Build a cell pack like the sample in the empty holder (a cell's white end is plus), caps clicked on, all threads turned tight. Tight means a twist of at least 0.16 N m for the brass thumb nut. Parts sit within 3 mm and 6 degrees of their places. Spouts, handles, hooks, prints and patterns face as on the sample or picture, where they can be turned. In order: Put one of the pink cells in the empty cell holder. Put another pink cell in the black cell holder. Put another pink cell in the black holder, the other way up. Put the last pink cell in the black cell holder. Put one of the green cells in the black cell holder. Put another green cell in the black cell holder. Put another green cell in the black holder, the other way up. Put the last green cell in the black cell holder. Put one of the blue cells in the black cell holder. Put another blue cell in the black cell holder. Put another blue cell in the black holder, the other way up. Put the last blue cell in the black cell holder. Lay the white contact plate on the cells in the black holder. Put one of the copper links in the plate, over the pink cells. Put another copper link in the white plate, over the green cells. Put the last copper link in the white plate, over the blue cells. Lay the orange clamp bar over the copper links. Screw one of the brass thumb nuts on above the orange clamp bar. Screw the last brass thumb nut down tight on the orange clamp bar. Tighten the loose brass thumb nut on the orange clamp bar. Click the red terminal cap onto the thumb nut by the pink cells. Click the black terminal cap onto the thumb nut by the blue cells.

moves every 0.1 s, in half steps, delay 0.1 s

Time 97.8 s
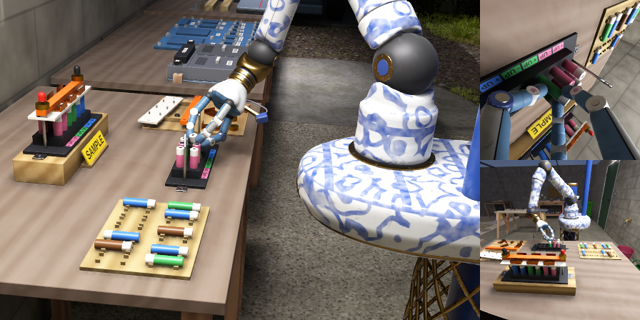C523 R483620566444561444456421458022t500471646i513504650m486504650e544510573

hold
hold
R504500505506500495500
R508502507513500487500
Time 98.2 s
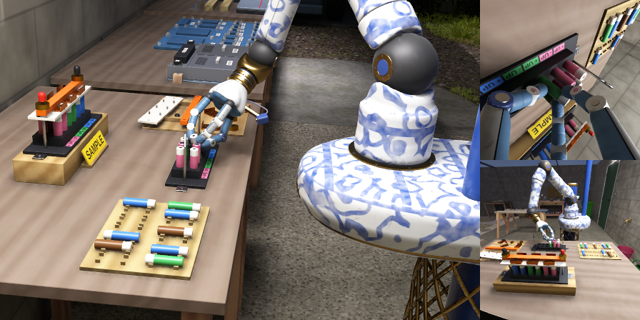C523 R484620566444561444456421457022t500471646i513504650m486504650e544509572

R507504505516500485500
R503508503516500485500
R500508500516500485500
R499506498514500486500
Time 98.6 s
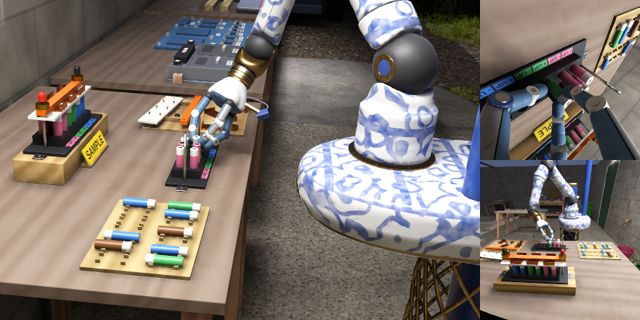C523 R485622567451572450449430450022t500471646i513505651m486504650e542506568

R500504500510500490500
hold
hold
hold
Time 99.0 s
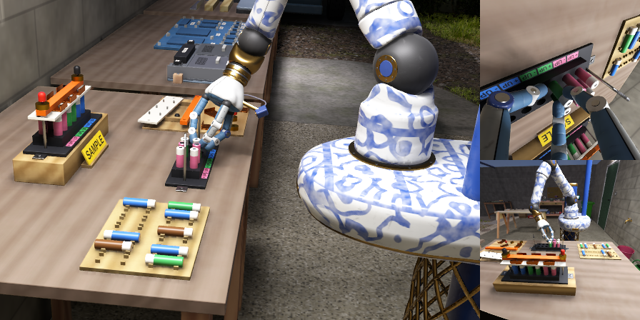C523 R485623567456578456444438446022t500471646i513506651m487505650e540504564

Rt500488500i502501500m496503500
Rt500472501i504502500m493505500
Rt500472500i505503499m491506499
Rt500480499i504503499m493504500
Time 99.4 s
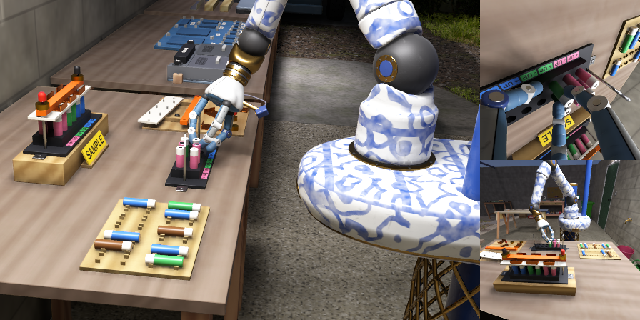C523 R485623567456578456444438446040t500452648i516507651m483508650e540504564

Rt500491499i501501499m500500501
Ri499501499m503499500
Rm504499499
Rm502500498
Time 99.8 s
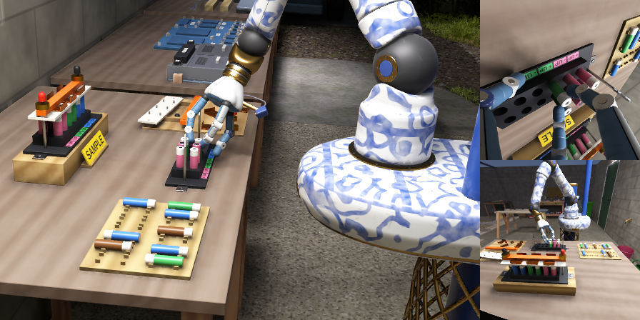C523 R485623567456578456444438446052t500439647i517509649m481509650e540504564

Ri500501499
hold
hold
Ri501500499m500501499
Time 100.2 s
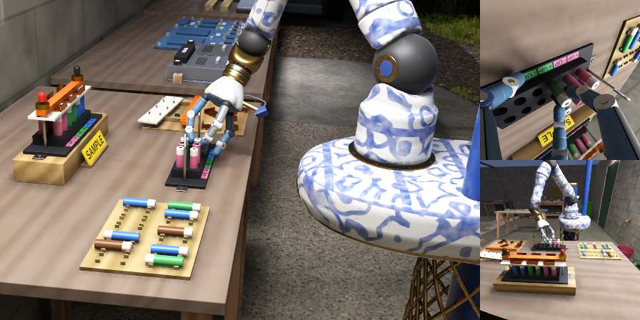C523 R485623567456578456444438446051t500439647i517510648m482509648e540504564

R500496500i501500499
R499480498i501501499
R497460500502502499500
R489432496509512492500
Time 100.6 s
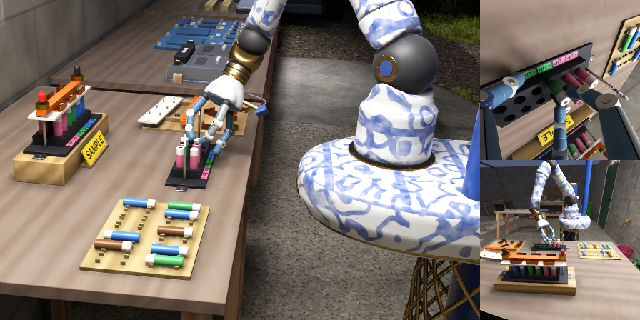C523 R485620567456578456444438446052t500439647i517510647m482510647e541501561

R480412488515522483500
R464414462523530471500
R448430439528536462500
R444456409527540460500
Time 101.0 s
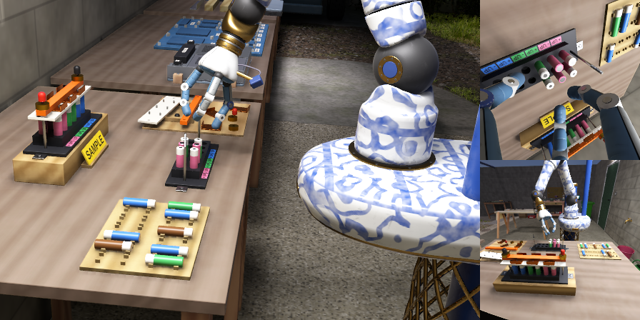C523 R481606564462588470429452449052t500439646i518510647m482510647e545491544

R451484388522542464500
R467514383516542469500
R482538383510542474500
R499560388505542481500
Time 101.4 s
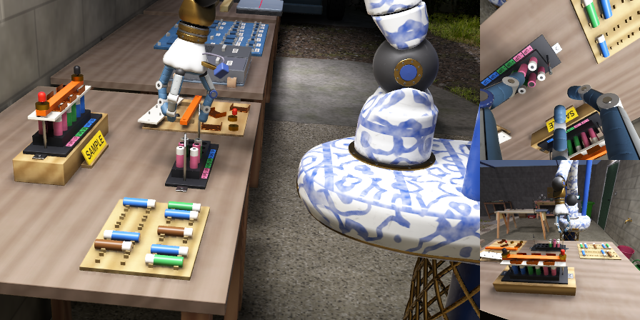C523 R472602542483598494407482468052t500439646i518510647m482510647e541488523

R510574389501542486500
R519572402500536490500
R519566415500532490500
R513550440499524493500
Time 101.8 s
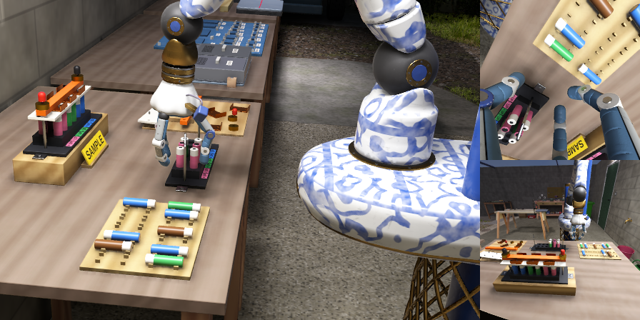C523 R475618517496600500400496499052t500439646i518511647m482510647e529495507

R508536460498516494500
R505518481499508496500
hold
hold
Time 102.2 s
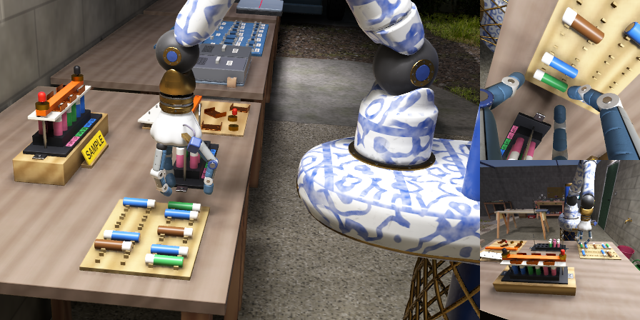C523 R477625510501600501400500510052t500439646i518511647m482510647e526498503

hold
hold
R500512500
R502524499
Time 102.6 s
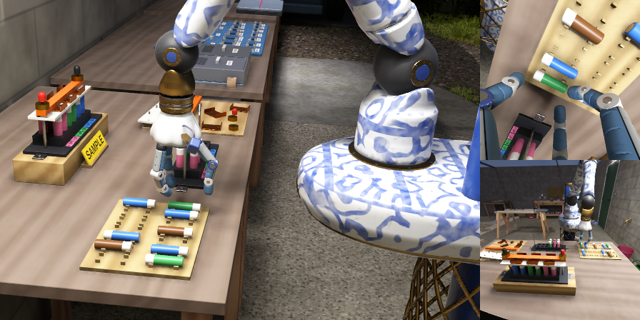C523 R477625510500600500400500510052t500439646i518511647m482510647e526499503

R500526500
R498522501
R493514501
R488506502
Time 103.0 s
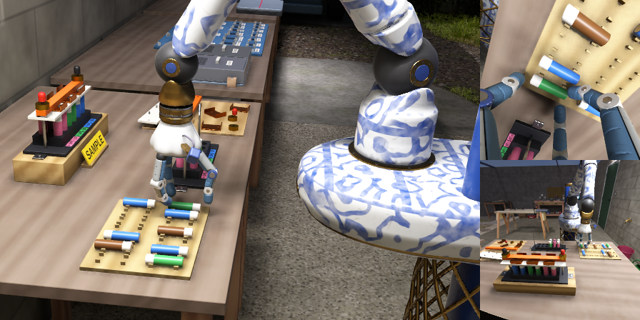C523 R476630510500600500400500510052t500439646i518511647m482510647e522502503

R481502502
R474500503
R468500502e487512493
R474500503499498498500e487514493
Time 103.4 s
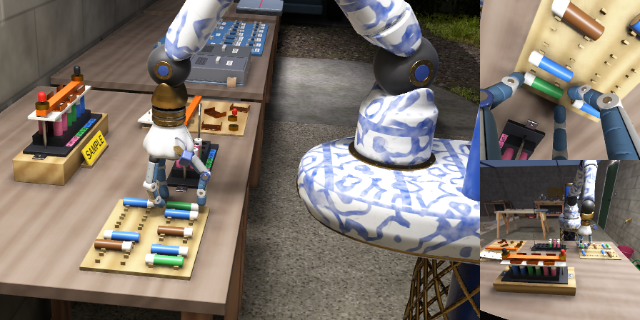C523 R473631510500600500400500510053t500438646i518511647m482510647e520503503

R497496500499500486500t500499500e487512497
R522494498497500471500
R517498499498500466500t500500501
R503504500497500464500t500501500
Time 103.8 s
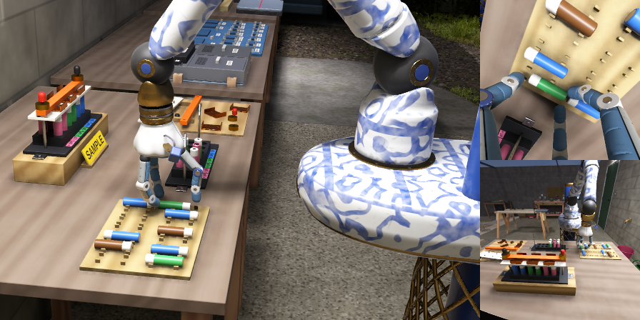C523 R473630510514599499401514509053t500438647i518511647m482510647e515508502

R494510502495500463500t500501500
R496512501497500464500
R497510500499500470500
R499508498498500478500
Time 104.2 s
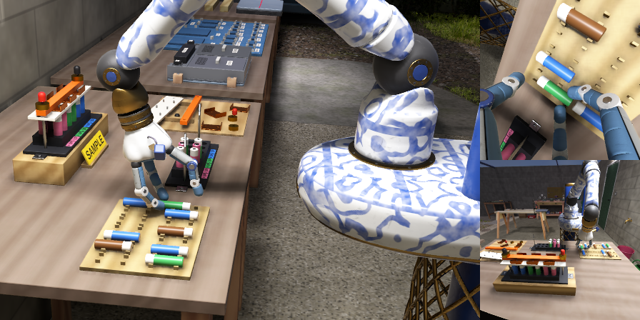C523 R473631510537593497408537508052t500439647i518511647m482510647e508517503

R500506500498502488500
R501502502
hold
hold
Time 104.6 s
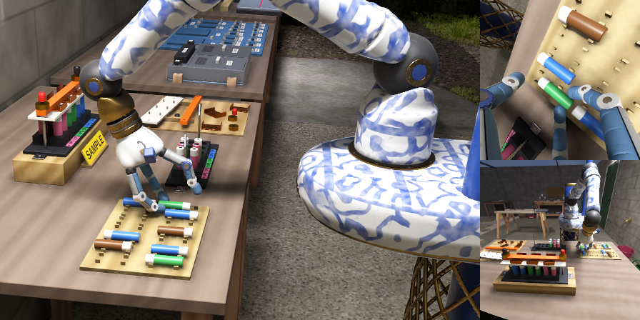C523 R473632510547588496412547509052t500439647i518511647m482510647e504523504

Rt500515500i492495500m508495500
Rt500528500i491494500m510495500
Rt500526500i491494499m509495499
Rt500518499i489495498m512494497
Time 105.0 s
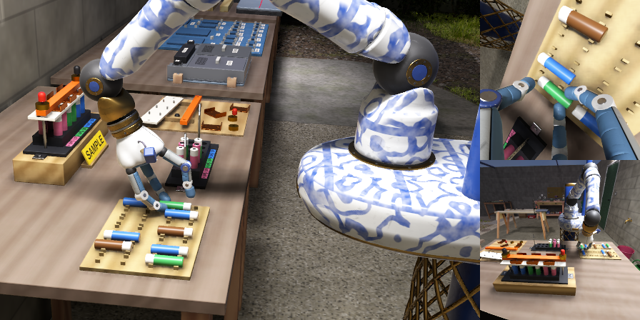C523 R473632510547588496412547509030t500463647i514506649m486506649e504523504

Ri487496497m515495495
Ri485497496
Rt500502500m514498495
hold
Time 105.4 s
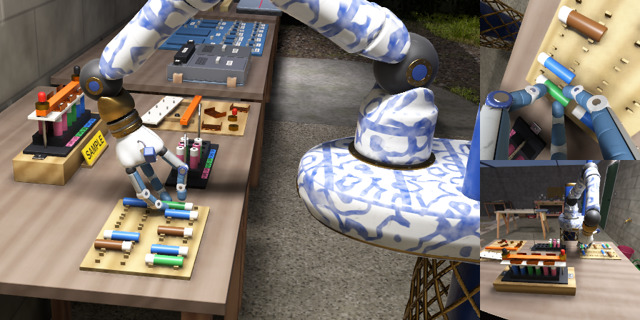C523 R472632510546588496412547509022t500471646i514505650m487504650e504523504

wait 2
R500492500
R501482502500498500500
R501464504500494503500
R500448510499490506500
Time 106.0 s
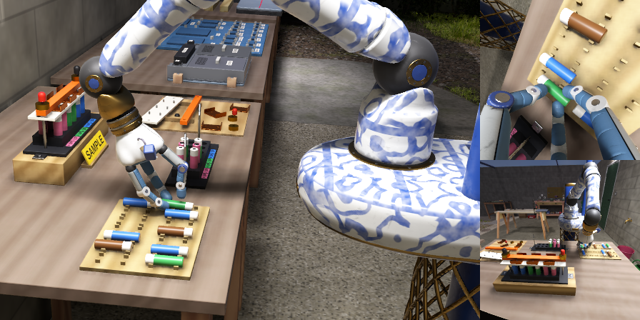C523 R473630510547588496412547508022t500472646i514505651m487504650e505522504

R503436523500478510500
R503428536500464513500
R504424543499456514500
R505422547497450513500
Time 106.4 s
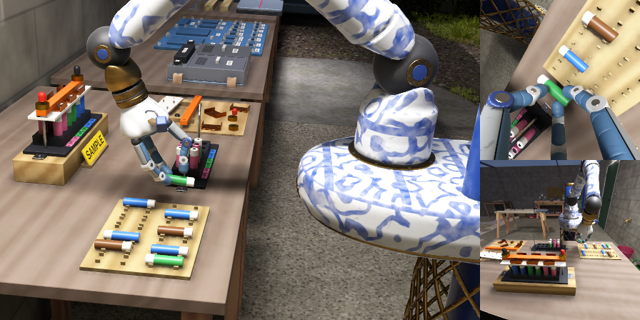C523 R473618515540592502409540493022t500472646i514505651m487504650e512511505

R505424550497448513500
R506426552497450513500
R507430556493450516500
R506442562487450519500
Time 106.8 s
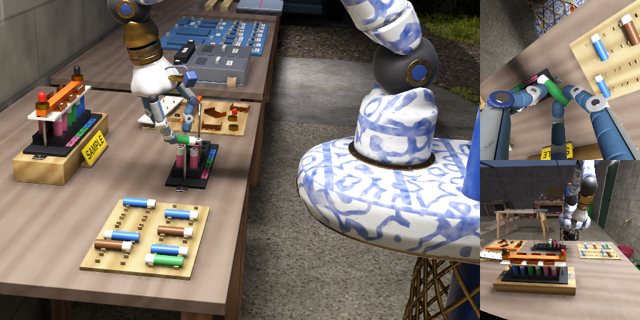C523 R474600527524596513415527454022t500472646i514505651m487504650e529495511

R508460573480450524500
R510478582476450527500
R511498586467450529500
R510514592457448530500e514500574
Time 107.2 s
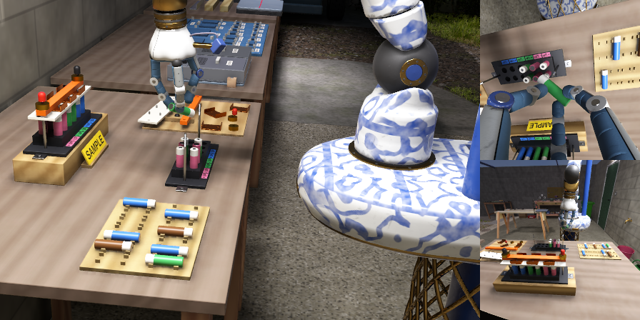C523 R475593541505600505432507427022t500472646i514505651m487504650e539489520

R509526593449450529500
R506532590442450527500
R506536590436450523500
R504540587434450520500
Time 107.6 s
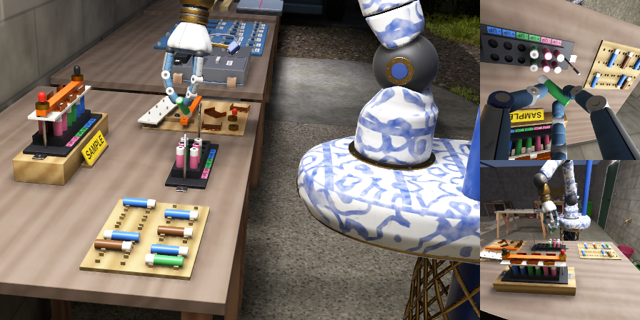C523 R476597559489594467466465413022t500472646i514505651m487504650e537493540

R501548571439454514500
R501554548450460505500
R502558522467472501500
R501558504482484500500
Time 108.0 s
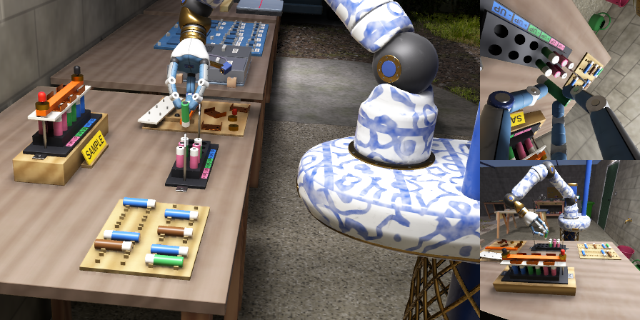C523 R476607574500567426500426433022t500472646i514505651m487504650e525526572

R502548496
R501534494500498500500
R500518497
R500506500500500500500
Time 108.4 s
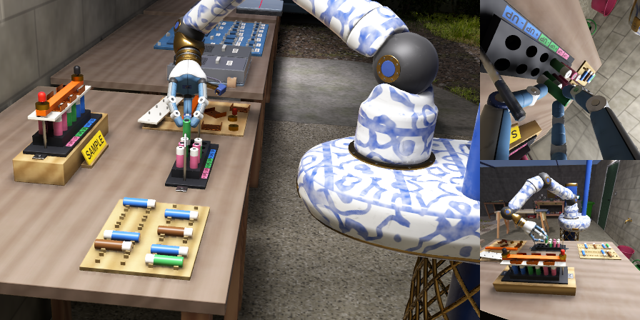C523 R477616574503563423503422437022t500472646i514505651m487504650e523532575

R500500500
hold
hold
R501504502
